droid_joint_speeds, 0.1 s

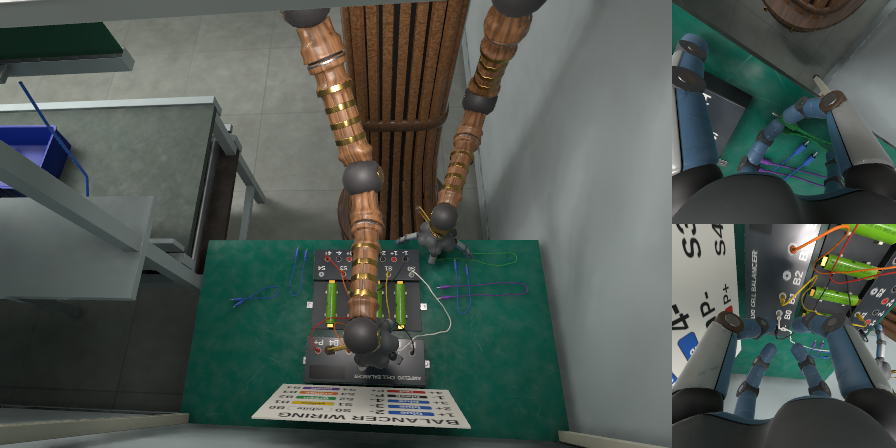R joints -26 43 31 62 -14 -103 -147, 793 -71 254, -4 13 -99, -84 54 11, 40, tips 0 -30 179, 29 0 179, 0 30 179, -30 0 178. L joints -14 -12 -4 101 -1 -89 6, 421 122 22, 0 -1 -100, -98 20 0, 5, tips 0 12 162, 125 0 173, 1 -13 162, -128 0 171. Torso joints 623. Base. Camera 934 -63 1466, -39 -11 -92, -4 99 -10

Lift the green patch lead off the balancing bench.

[0.00, 0.00, 0.00, 0.00, 0.00, 0.00, 0.00, 0.80, 0.000, 0.000, 0.000, 0.000, 0.000, 0.000, 0.000, 0.000, 0.000, 0.000, 0.000, 0.000, 0.01, -0.02, 0.00, 0.20, 0.00, -0.18, -0.01, 1.00, 0.000, 0.000, 0.000, -0.025, 0.000, 0.011, 0.000, 0.000, 0.000, 0.029, 0.000, 0.009, 0.000, 0.000, 0.000, 0.00]
